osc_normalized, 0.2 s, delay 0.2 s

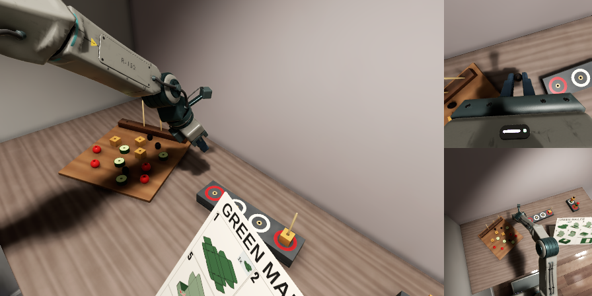R 765 -65 111, 50 -9 -86, -19 -98 -1, 17. Base. Camera 363 -480 547, 61 51 -61, 68 -72 8

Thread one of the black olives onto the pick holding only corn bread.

[-0.038, -0.270, 0.072, -0.004, -0.008, -0.221, 0.74, 0.000, 0.000, 0.000]
